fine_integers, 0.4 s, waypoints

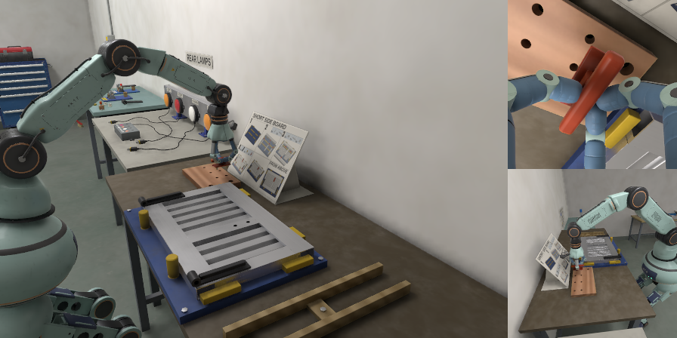R 573 -94 861, 0 -1 -100, -25 -97 0, 10, tips 0 -18 133, 8 8 130, -7 8 131. Base. Camera -241 -1129 1347, 64 68 -37, 72 -69 -1
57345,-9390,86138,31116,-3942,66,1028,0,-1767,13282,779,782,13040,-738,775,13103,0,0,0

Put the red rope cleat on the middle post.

49059,-22955,87528,31130,-3966,39,0,0,-664,12484,782,-117,12748,-641,-224,12604,7,-9,1
